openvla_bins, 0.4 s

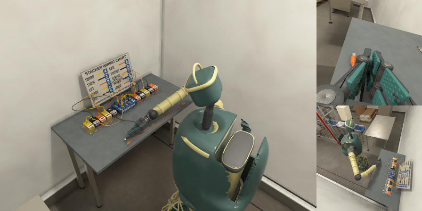R -214 218 1796, -74 64 -20, -61 -51 61, 3. Base. Camera 2212, 1 -78 -63

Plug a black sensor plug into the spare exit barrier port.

111 128 149 128 128 128 1 128 128 128
